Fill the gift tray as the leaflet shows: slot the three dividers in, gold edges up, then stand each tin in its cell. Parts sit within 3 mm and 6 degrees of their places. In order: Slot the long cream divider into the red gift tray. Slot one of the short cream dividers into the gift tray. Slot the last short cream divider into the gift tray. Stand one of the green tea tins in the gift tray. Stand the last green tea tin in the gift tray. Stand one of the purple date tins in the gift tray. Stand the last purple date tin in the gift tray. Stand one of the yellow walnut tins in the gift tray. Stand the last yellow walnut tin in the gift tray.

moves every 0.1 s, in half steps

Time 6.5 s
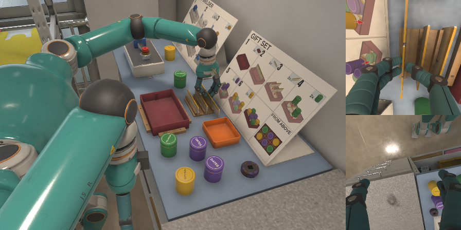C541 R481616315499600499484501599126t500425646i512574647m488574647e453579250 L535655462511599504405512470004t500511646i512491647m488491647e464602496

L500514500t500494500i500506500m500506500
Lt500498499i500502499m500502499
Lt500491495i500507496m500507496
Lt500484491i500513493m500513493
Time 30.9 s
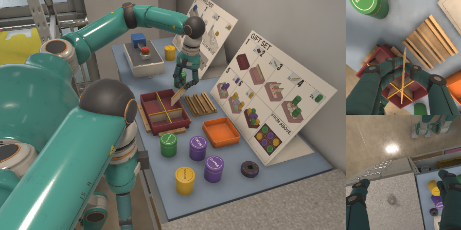C541 R481615315499600499484501599126t500425646i512574647m488574647e453579250 L511644459489599505587512452000t500509645i512495646m488494646e457593500

L478500490500538502500
L476500490500538500500
L476500490500536500500
L476500490498536500500
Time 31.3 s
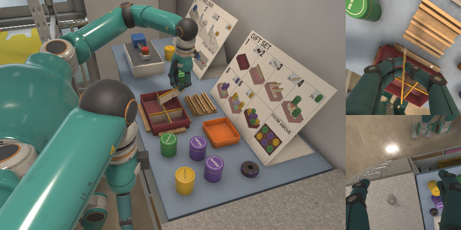C541 R481616315499600499484501599126t500425646i512574647m488574647e453579250 L505644456491599508567512427000t500509645i512495646m488494646e456593501

L475502488498538502500
L475502488500538502500
L475502488500538500500
L473504489498536500500
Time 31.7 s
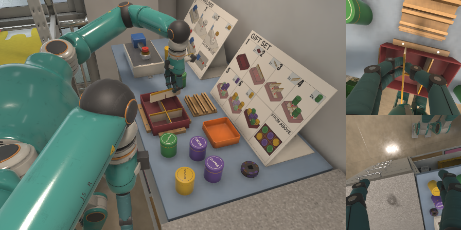C541 R481616315499600499484501599126t500425646i512574647m488574647e453579250 L500645454493599510546512412000t500509645i512495646m488494646e454593502

L478508490498524502500
L484508493500512502500
L491504496500504500500
hold
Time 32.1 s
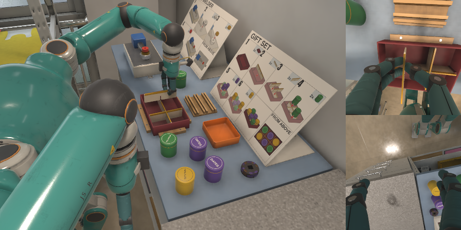C541 R481616315499600499484501599126t500425646i512574647m488574647e453579250 L496646452494599510532512406000t500509645i512495646m488494646e453593503

L500500500
hold
hold
hold
L501506504495500505500
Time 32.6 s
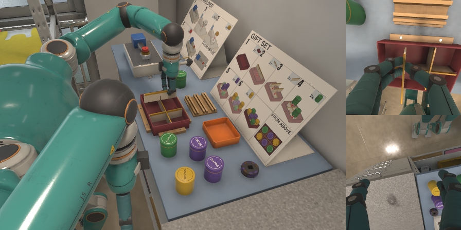C541 R481616315499600499484501599126t500425646i512574647m488574647e453579250 L496646452493599510532511406000t500509645i512495646m488494646e453593503

L501512506491500508500
L501516506492500510500
L503514504496500509500
L506510501
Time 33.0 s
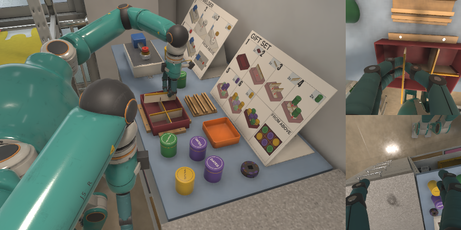C541 R481616315499600499484501599126t500425646i512574647m488574647e453579250 L496649453487599505531509405000t500509645i512495646m488495646e453595504

L508506500500500500500
L502504502503500493500
L496504499504500487500
L496504499504500487500
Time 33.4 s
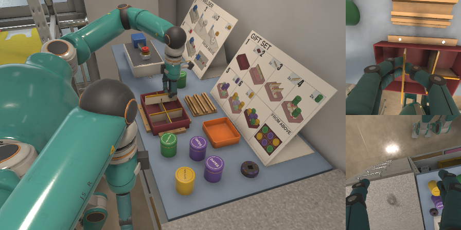C541 R481616315499600499484501599126t500425646i512574647m488574647e453579250 L496650453491599506532509406000t500509645i512495646m488495646e452595504

L496504499502500489500e487488507
hold
L498500498502500498500
hold
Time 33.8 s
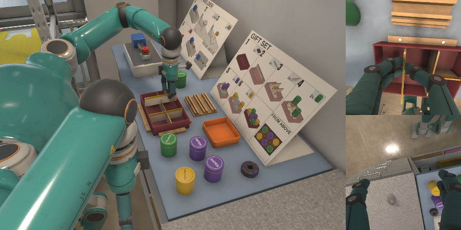C541 R481616315499600499484501599126t500425646i512574647m488574647e453579250 L496651453496600508532509406000t500509645i512495646m488494646e451594505

hold
L500506500
L500512500
L500514500
